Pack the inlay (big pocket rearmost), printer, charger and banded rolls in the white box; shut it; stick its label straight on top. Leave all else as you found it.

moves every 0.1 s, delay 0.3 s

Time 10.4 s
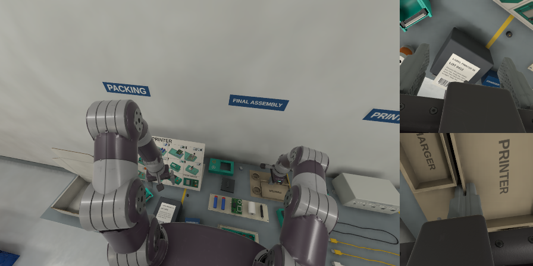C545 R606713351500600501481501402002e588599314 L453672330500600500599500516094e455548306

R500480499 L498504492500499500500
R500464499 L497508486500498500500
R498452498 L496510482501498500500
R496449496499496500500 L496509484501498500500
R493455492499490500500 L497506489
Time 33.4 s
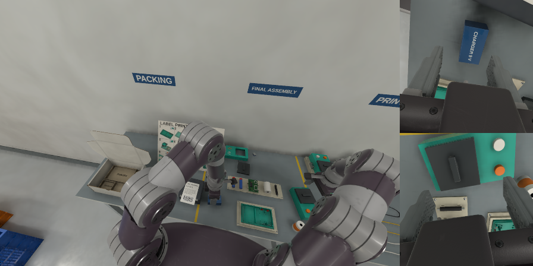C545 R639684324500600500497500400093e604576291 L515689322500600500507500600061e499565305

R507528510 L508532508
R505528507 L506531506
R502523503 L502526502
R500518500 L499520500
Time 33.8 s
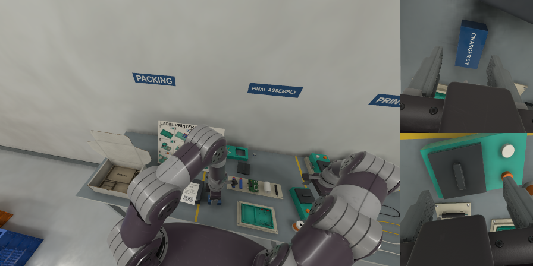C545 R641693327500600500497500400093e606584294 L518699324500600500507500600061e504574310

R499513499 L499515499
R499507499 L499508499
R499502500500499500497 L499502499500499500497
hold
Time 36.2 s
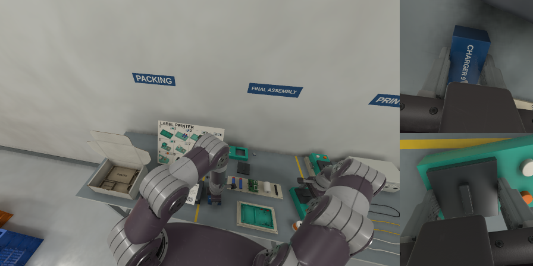C545 R642702328500600500498500400078e608592296 L519709325500600500506500600041e506584313

R499499499500500500490
R499499499500500500490
R499499499500500500490
hold
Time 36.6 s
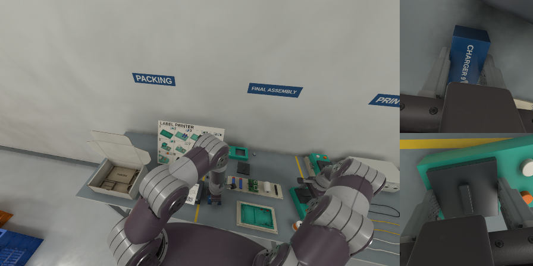C545 R642702328500600500498500400078e608592296 L519709325500600500506500600041e506584313

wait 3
R499491500 L499492499
R499482500 L499481499
R499465499 L500465499
R497451498 L497452499
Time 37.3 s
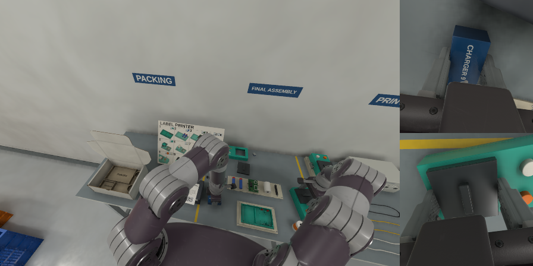C545 R642702327500600500498500400078e608592296 L519709325500600499506501600041e506583313

R490445496500499500500 L488446499500499500500
R479449494500497500500 L477448500500498501500
R464463490500493500500 L463458502500496501500
R451476487499491500500 L450468503500494500500
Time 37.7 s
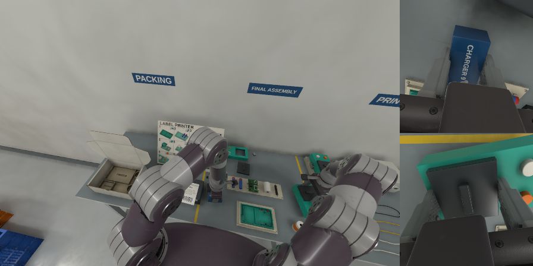C545 R641687327500600500498500400078e603578292 L518693325501600500506500600041e499567307

R444485485499489500500 L443477504500492500500
R442488484499488501500 L440483504500490501500
R442491484499487501500 L439487503500488501500
R443493484499486501500 L438490503500486501500
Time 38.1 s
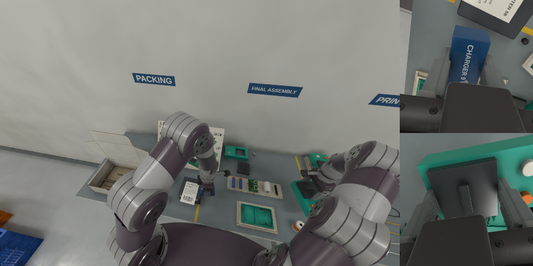C545 R626674323501600501508500400078e592562289 L502677326501600500499500600041e484553304

R442495483500484501500 L438492504500485501500
R442496483500483501500 L438494504500484502500
R442496484499482501500 L440494503500485502500
R443496484499481501500 L444495503500486501500
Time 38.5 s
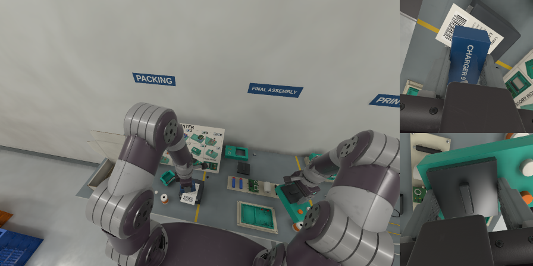C545 R602671317501600501528500404078e580553286 L477672328501600500481500598041e468549304

R448496485499481500500 L457496502500489501500
R455497486499482500500 L472497501500493502500
R468498490499486501500 L487498500
R481498493500491501500 L496499500501499501500
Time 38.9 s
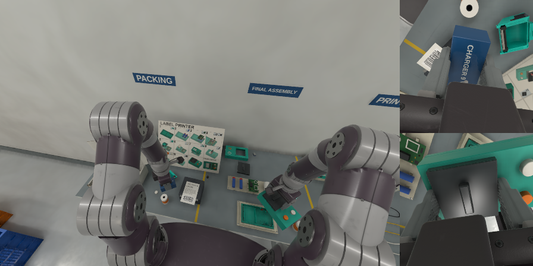C545 R579670310500600501552500415078e567548284 L454670329501600500461501592041e455547303

R491498496
hold
hold
hold
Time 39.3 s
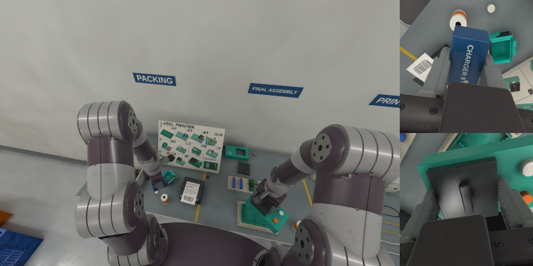C545 R567669306500600500566500425078e561546282 L450669330500600501457500590041e453547303

B500502500
B499507500
B498515500
B498523500
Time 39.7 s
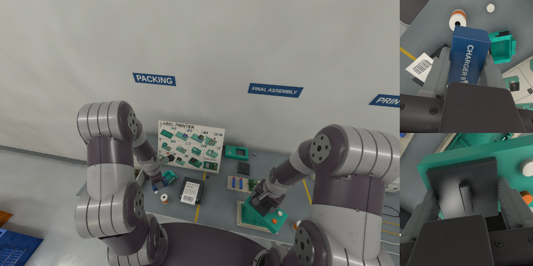C545 R567669306500600500566500425078e561546282 L449669330500600501457499590041e453547303

B497531500
B496539500
L498500499 B496546500
B496552501
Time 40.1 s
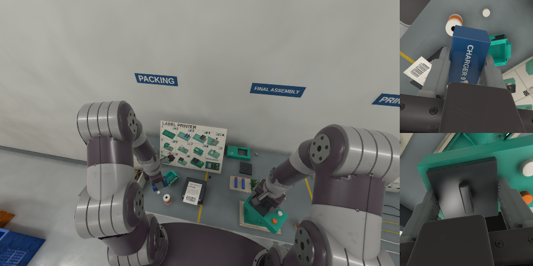C545 R566670306500600501566501425078e558546283 L449669330500600501457499590041e450547303

B495557501
B494562500
B493565500
B493569500
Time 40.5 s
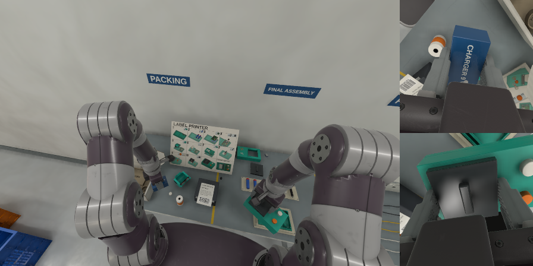C545 R567669306500600500566500425078e557546283 L449669330500600501457499590041e449547303

B493571501
B493573501
B493573500
B493573500
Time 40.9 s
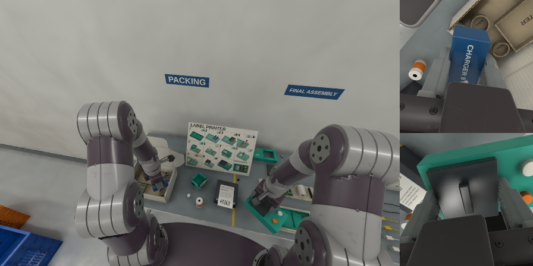C545 R567669306500600501566500425078e557546283 L449669330500600501457499590041e449547303

B493571500
B494568501
B494565501
B494561500
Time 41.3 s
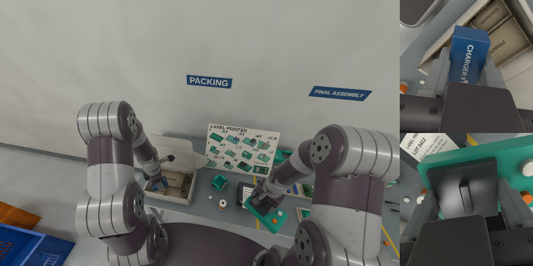C545 R567669306500600500566500425078e558546283 L450670330500600501457499590041e450547303

B494556500
B495551500
B496545500
B497537500
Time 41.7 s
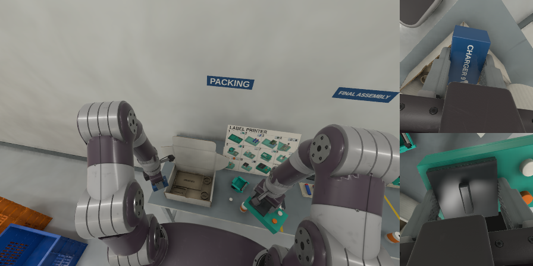C545 R567669306500600500566500425078e559546283 L450670330500600501457499590041e451547303

B497530501
B498522500
B499514500
B499506500
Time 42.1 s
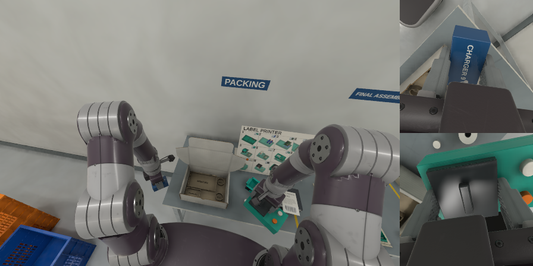C545 R568669306500600500566500425078e561546283 L450670330500600501457499590041e453547303

hold
hold
hold
hold
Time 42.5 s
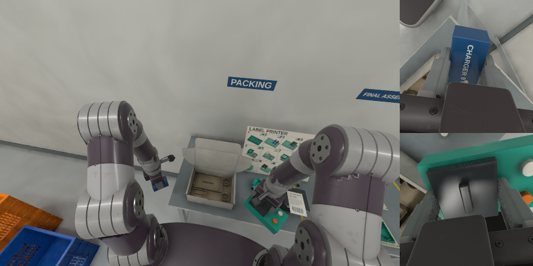C545 R568669306500600500566500425078e562546282 L450670330500600501457499590041e454547303

hold
R494498503500497500500 L495499500500498500500
R488499508500494500500 L489499501500496500500
R476499516500489500500 L478499504500492500500
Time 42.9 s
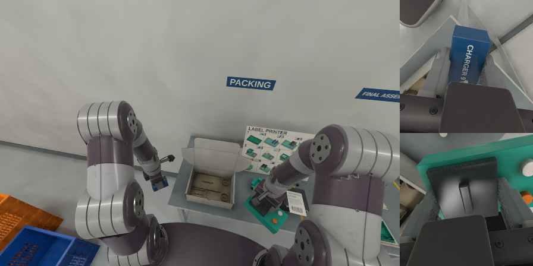C545 R567669306500600500566500425078e561546282 L449670330500600501457499590041e453547303

R465499524500485500500 L469499507500489500500
R457499531500482500500 L463499509500488500500
R453500533500481500500 L463500508500488500500
R452501534500483500500 L472499506500491500500
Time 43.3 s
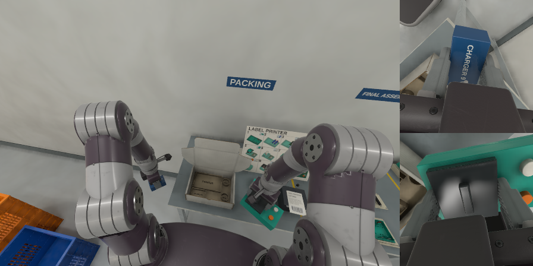C545 R560670311500600500575500433078e555548287 L443669332500600501450499586041e448548304

R452501534500485501500 L483499503500495501500
R453501534501486501500 L493499500500498501500
R453502534501487501500
R453504534500489500500
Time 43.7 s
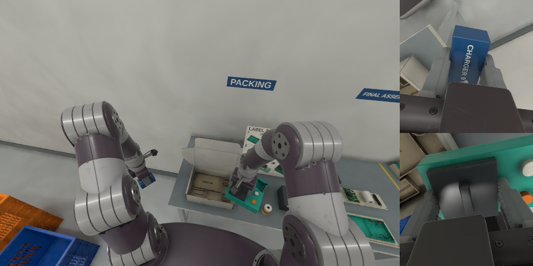C545 R541671325501600499589499454078e544553294 L430670335501600500437500578041e442550305

R454505535501490500500
R456507533501491501500
R460509529501493501500
R470507521501495500500 L501498499
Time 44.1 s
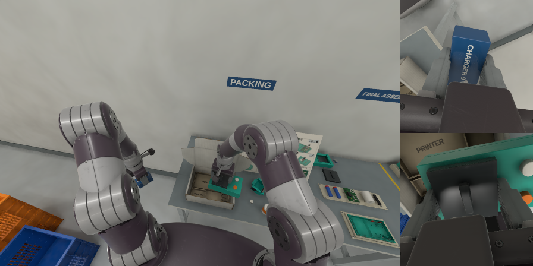C545 R520673340501600499596499471078e533561302 L429670335500600500437500577041e442550305

R481503514501497500500
R492500506
hold
hold
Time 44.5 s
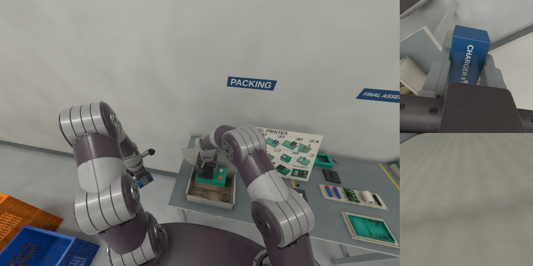C545 R505677350501600499598499480078e526570306 L429670335500600500437500577041e442550304

hold
hold
hold
L502499499
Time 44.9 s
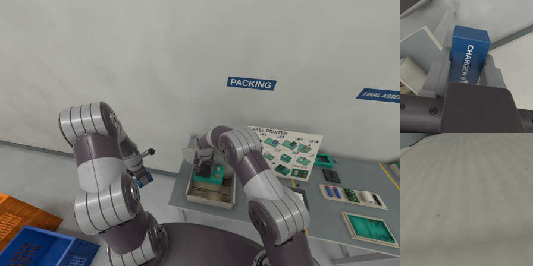C545 R504677352501600500598499480078e525571307 L429670335500600500437500577041e442550305

R502498499
hold
hold
hold
R500503499500499500500
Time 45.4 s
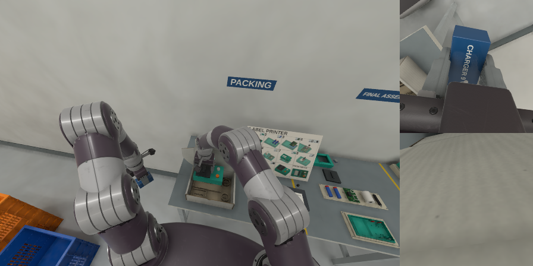C545 R504677352500600500598500480078e525571307 L430670335500600500437500577041e442550305

R500509499
R500518499500499500500
R501524500
R501526500
R501523499
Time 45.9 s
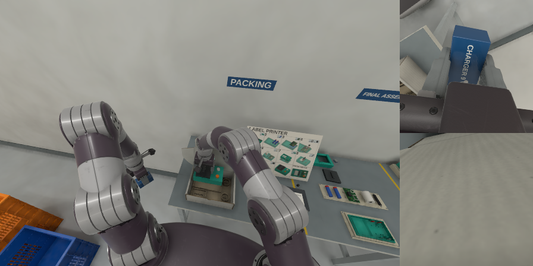C545 R504681352500600500598500481078e525574308 L430670335500600500437500577041e442550305

R500517498 L501498498
R501511498
R501505498
hold
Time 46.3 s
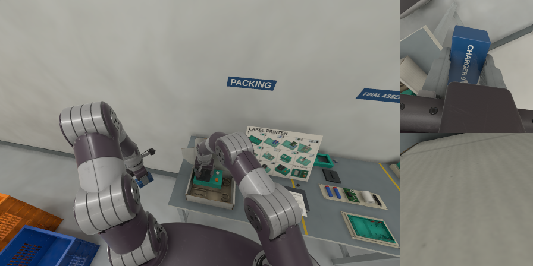C545 R504692352500600500598500482078e523582311 L430670335500600500437500577041e442550304

hold
hold
R501498500
R502500500
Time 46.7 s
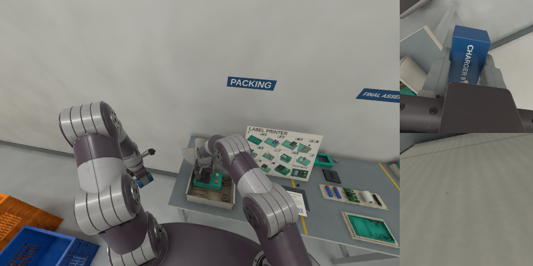C545 R504694352500600500598500482078e523583312 L430670335500600500437500577041e442550304

R502502500
R501503500
R501503499
R501503498
R501503498
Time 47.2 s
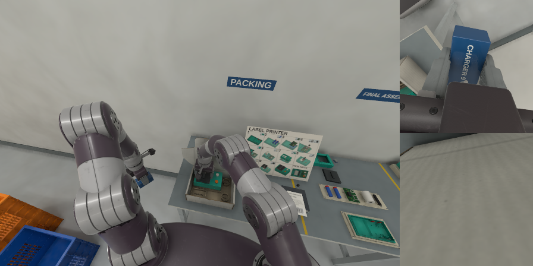C545 R504696353500600500598500482078e523584312 L430670335500600500437500577041e442550304

R500503499
R500503499
R501503499
R501503499
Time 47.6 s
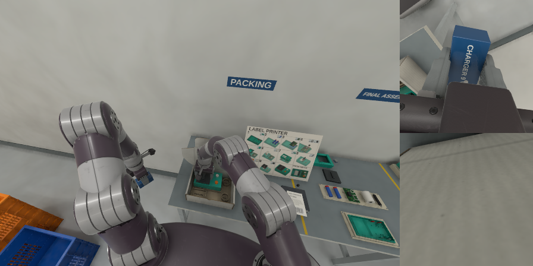C545 R504698352500600500598500482078e523586313 L430670335500600500437500577041e442550305

R501503499
R501502499
hold
hold
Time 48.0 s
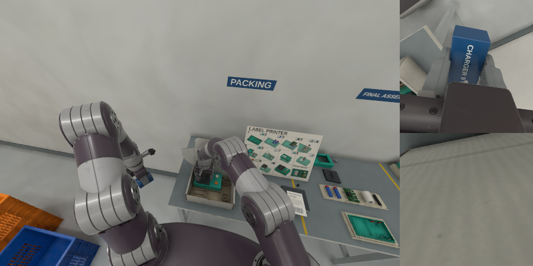C545 R504701353500600500598500482078e523588313 L430670335500600500437500577041e442550304

R501499499500500500510
hold
hold
hold
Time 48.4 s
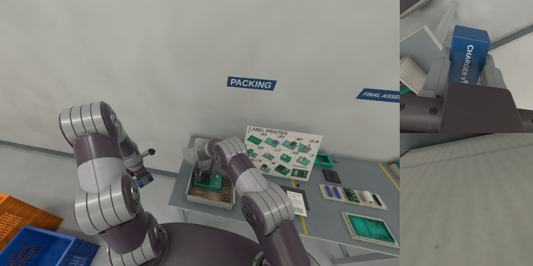C545 R504701353500600500598500482078e523588314 L430670335500600500437500577041e442550305

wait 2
R500492498 L509499499500502500500
R500481498 L519500499500506500500
R502466498 L534501498500512500500
R507456495500501500500 L547502498500517500500
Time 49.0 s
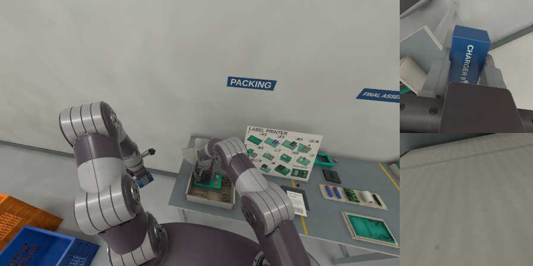C545 R504701353500600500598500482088e523587313 L430670335500600500437500578041e443550305

R522462485500504500500 L557503498500521500500
R538476474500507500500 L561504498500524500500
R548488468499510500500 L563505498500525499500
R550493466499511500500 L563507498500524499500
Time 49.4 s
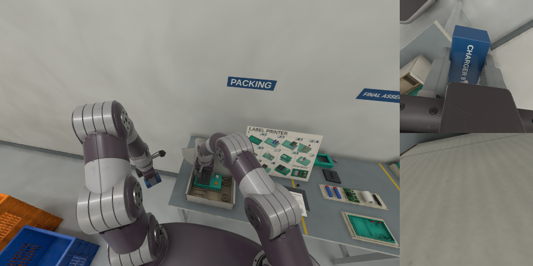C545 R506686351500600501598500480088e527574308 L445671335499600500453500588041e453550306

R551496466499512499500 L561510498500524499500
R551496465499513499500 L559514498500523499500
R551496465499514499500 L556518499500520499500
R551496465500515499500 L551520499500517499500
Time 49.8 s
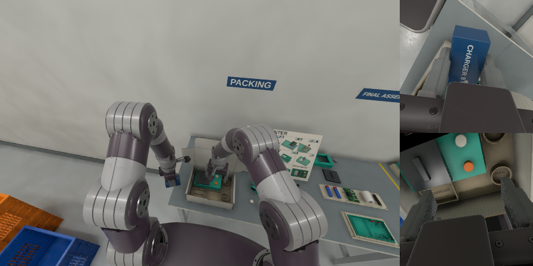C545 R525681339499600501594501467088e538563303 L471674334499600500487500599041e469552309

R551496465500517499500 L538517498500513498500
R551496465499519500500 L524511498501508498500
R551496465499520500500 L511505499501504499500
R550496465499521499500 L504501500
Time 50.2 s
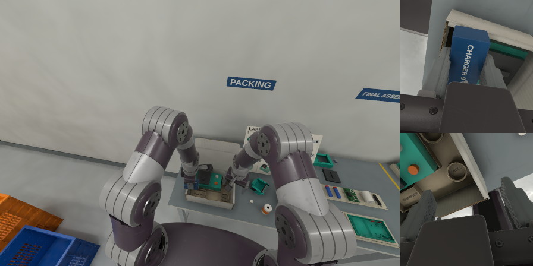C545 R546679325500600501585501448088e550557297 L492682334498600499514501599041e483560312

R546496468499521499500
R540496472499519499500
R529497480500515499500
R518498487500510499500 L499499499
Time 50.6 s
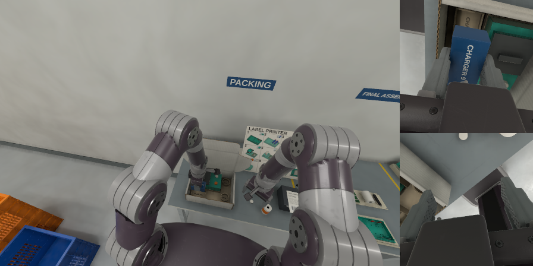C545 R567678312499600500567501425088e565553290 L497684334499600500520500598041e485561312

R508499493
R502499497499501499500
hold
hold
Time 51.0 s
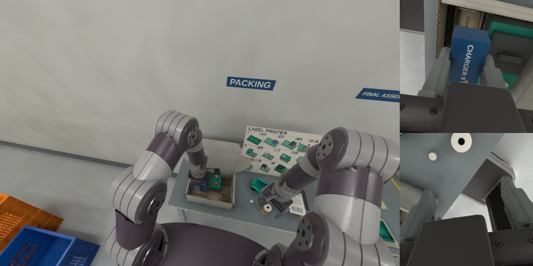C545 R578677305499600501551501414088e570552286 L497684334499600500520500598041e485561312

hold
hold
R499500499 L499499499
R498500499 L498499499
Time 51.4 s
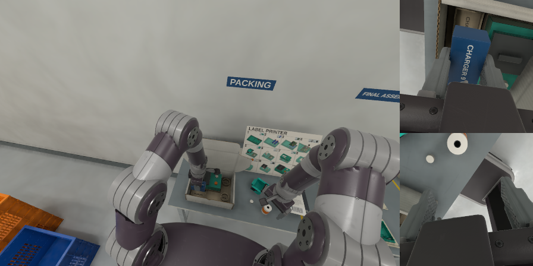C545 R578677304500600500551500414088e570552286 L497684334499600500520500598041e485561312

hold
hold
hold
L500504499500501500500
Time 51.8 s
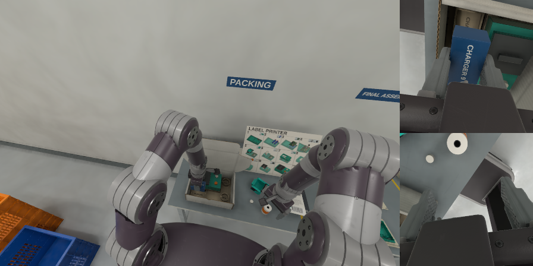C545 R578677304500600500551500414088e570553286 L497684334499600500520500598041e485561312

L500510498
L500519498500501500500
L500525498
L500526499
L499523499
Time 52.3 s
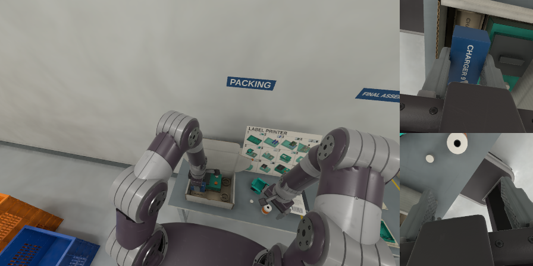C545 R578677305500600500551500414088e570553286 L497687334499600500521500598041e487565315

L499518499
L499512499
L499505499
hold
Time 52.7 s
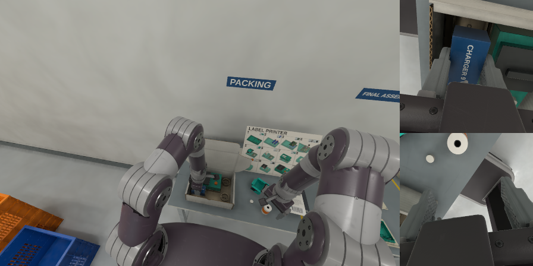C545 R578677304500600500551500414088e570553286 L497698334499600500521500598041e489574319

L500499499
hold
hold
L499501500
L499503501500499500500
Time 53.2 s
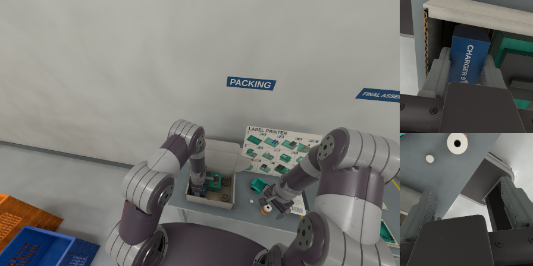C545 R578677304500600500551500414088e570553286 L497701333499600500521500598041e490575320

L499504500
L499505499
L499505499
L499504499
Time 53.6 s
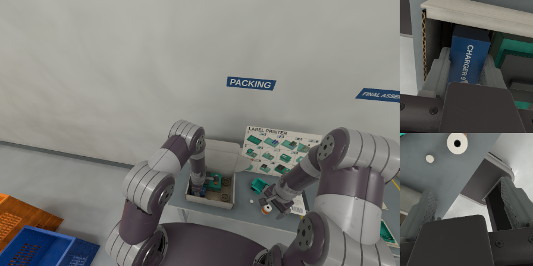C545 R578677304500600500551500414088e570553286 L497702334499600500520500598041e490576320

L499504499
L499505499
L499505499
L500504499
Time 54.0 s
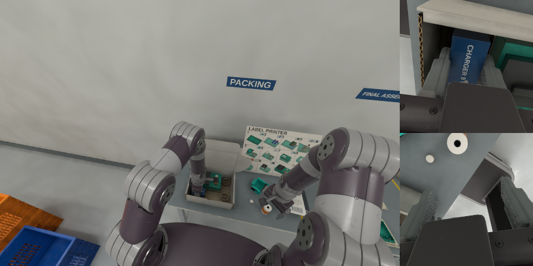C545 R578677304500600500551500414088e570553286 L497704334499600500520500598041e490578321

L500504500
L499504500
L499502499
hold
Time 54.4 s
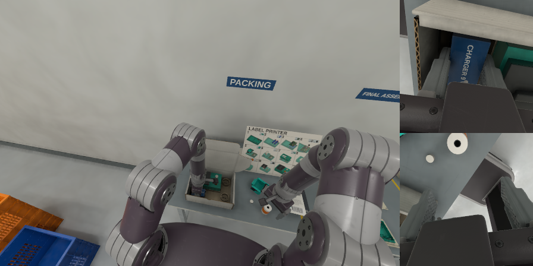C545 R578677304500600500551500414088e570553286 L497707334499600500520500598041e491581322

hold
hold
L499499499500500500505
hold
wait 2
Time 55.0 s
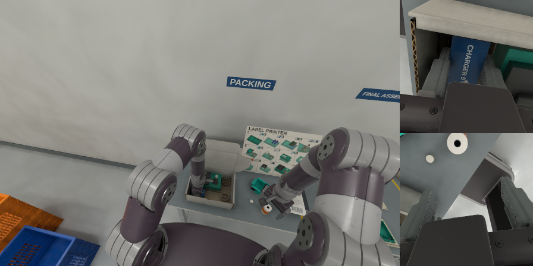C545 R578677304500600500551500414088e570553286 L497708334499600500520500598041e491581322

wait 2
R508499498500499500496 L500492500
R518499496500498500477 L500482499
R535498492500496500500 L500467499
R548498489501493499489 L499455498
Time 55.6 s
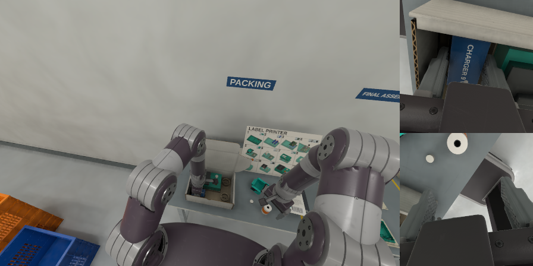C545 R579677304500600500552500415088e571553286 L497706334499600500520500598046e491580322

R555499488501491499500 L497452498500503500500
R553499487500490499500 L494458498500507500500
R541499490499491499500 L492473498500516500500
R526499494499494499500 L491487498499526500500
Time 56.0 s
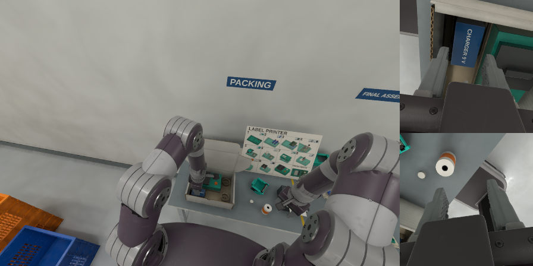C545 R597677301500600501559501420054e582554282 L496690334499600500522500598046e486566315

R513499498 L488494498499533500500
R503499498500499499500 L486496497500536500503
L485496496500537500500
L485496495500538501500
